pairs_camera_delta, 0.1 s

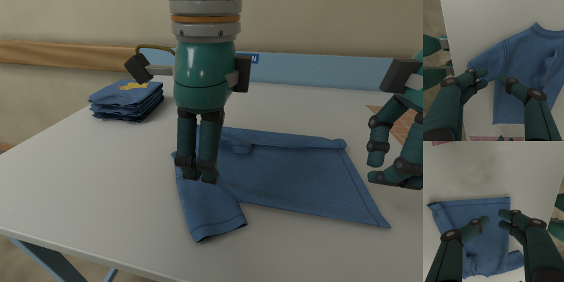R 227 34 256, 1 81 58, -23 57 -79, 15, tips 0 -15 143, 12 16 145, -12 16 145. L -4 27 257, 0 81 58, 24 -57 79, 18, tips 0 17 144, 12 -18 146, -12 -18 146. Base. Head 14 35. Camera 1054, 0 -81 -58

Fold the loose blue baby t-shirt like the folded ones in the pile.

R: position x=-4 y=+20 z=-6 rotation rx=-0.2 ry=+0.0 rz=+0.1 grip=+4 thumb thumb_x=+0 thumb_y=-5 thumb_z=+2 index index_x=+0 index_y=+3 index_z=+2 middle middle_x=+0 middle_y=+3 middle_z=+2 | L: position x=-2 y=+23 z=-10 rotation rx=-0.2 ry=+0.0 rz=+0.0 grip=+6 thumb thumb_x=+0 thumb_y=+4 thumb_z=+1 index index_x=+0 index_y=-3 index_z=+1 middle middle_x=+0 middle_y=-2 middle_z=+1 | base forward=+0 left=+0 turn_left=+0.0
